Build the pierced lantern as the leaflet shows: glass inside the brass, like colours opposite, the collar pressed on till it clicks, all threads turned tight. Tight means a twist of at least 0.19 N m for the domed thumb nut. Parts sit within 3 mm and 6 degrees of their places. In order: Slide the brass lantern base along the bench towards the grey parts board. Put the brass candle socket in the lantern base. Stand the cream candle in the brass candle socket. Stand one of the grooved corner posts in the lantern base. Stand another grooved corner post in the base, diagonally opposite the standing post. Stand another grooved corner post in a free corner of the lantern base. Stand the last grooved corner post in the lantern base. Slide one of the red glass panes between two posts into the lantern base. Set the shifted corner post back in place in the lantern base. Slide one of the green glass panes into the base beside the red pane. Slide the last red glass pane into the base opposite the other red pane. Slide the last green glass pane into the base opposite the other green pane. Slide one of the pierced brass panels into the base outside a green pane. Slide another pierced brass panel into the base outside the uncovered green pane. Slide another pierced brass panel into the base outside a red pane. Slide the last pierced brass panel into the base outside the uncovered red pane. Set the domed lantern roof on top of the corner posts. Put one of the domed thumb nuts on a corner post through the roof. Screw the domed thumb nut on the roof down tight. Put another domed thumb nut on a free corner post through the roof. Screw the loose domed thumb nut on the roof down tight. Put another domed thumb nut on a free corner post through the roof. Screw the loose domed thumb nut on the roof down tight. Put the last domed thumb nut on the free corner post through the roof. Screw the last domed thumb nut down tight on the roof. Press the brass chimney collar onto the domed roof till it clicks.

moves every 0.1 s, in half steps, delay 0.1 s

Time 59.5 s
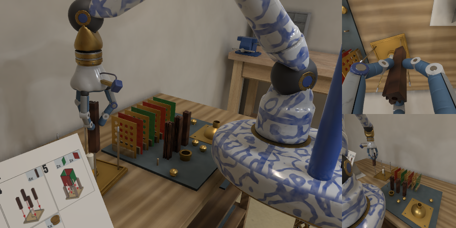C523 R454583420502600501407502462020t500481646i514507645m483510646e527485426

R505542493m509490495
R503556497
R500568500500498500500t499508496m510490494
R500574500t499509496i495498498m511489493
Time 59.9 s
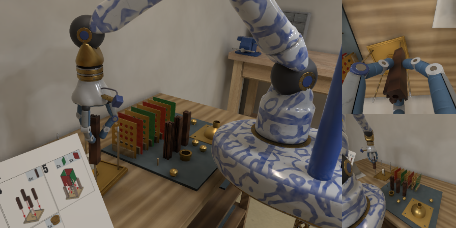C523 R455595419502600501408502462020t500481646i514508645m483510646e522489424

R500574500t499510496i493497497m512488493
R500566503
R500552503t499510495m511489493
R500536503t499510495
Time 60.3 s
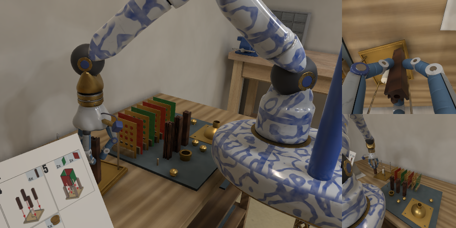C523 R455609419502600501408502461020t500481646i513508645m483510646e517495423

R503520503
hold
hold
R500498503
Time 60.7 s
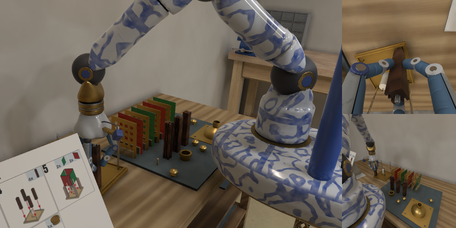C523 R455612419502600501408502461019t500482645i513508645m483510646e516497423

hold
R500498503500502500500
R500498503500504500500
R500498503500506500500t499509496i495497498m511488493
